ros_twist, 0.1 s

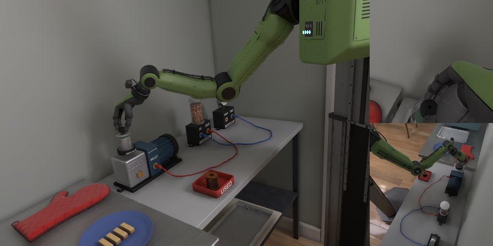R 648 -389 237, 32 17 -93, 47 -89 0, 23, tips 11 28 123, 24 66 125, 6 66 124, -10 43 56. Base. Camera 696 637 560, -26 -91 -32, -94 31 -13

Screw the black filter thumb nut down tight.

twist: {linear: {x: 0.000, y: -0.004, z: 0.003}, angular: {x: 0.00, y: 0.00, z: 0.00}}
gripper: {position: 0.011}
thumb: {thumb_x: -0.030, thumb_y: -0.085, thumb_z: 0.020}
index: {index_x: 0.006, index_y: 0.035, index_z: 0.010}
middle: {middle_x: 0.000, middle_y: 0.045, middle_z: 0.014}
ring: {ring_x: 0.000, ring_y: 0.000, ring_z: 0.000}
cmd_vel: {linear: {x: 0.000, y: 0.000}, angular: {z: 0.00}}
